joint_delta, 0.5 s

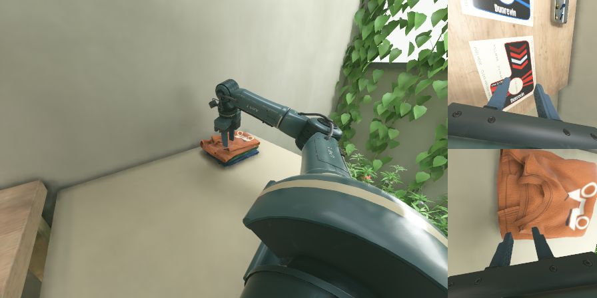R joints 86 84 -70 83 -105 100 -3, 413 -605 112, 11 -22 -97, -3 -98 22, 35. L joints 104 72 -78 128 85 -79 -69, 445 250 192, 60 -17 -78, 61 -54 58, 44. Torso joints 270. Base. Head -56 28. Camera 80 -76 406, 49 -73 -47, -83 -56 0

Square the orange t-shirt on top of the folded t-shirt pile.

R484502494485515480492500 E500500
